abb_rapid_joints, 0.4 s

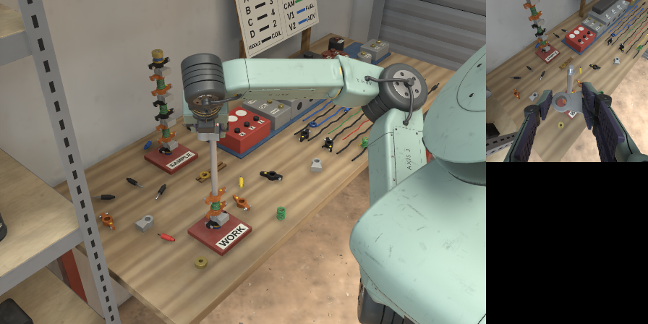R joints 51 118 -67 112 -95 106 97, 725 6 1096, 51 -37 -78, -59 -81 -1, 46. Torso joints 613. Base. Camera -7 503 1674, 62 -50 -61, -63 -78 0
MoveAbsJ [51.4,118.0,-66.7,111.8,-94.5,106.0,96.6], vmax, fine, tool0;
g_MoveTo 45.9;
Set_torso [612.7];
Set_base [0.0,0.0,0.0];

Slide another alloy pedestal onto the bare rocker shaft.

MoveAbsJ [48.8,121.6,-72.0,98.5,-96.4,109.0,96.3], vmax, fine, tool0;
g_MoveTo 41.7;
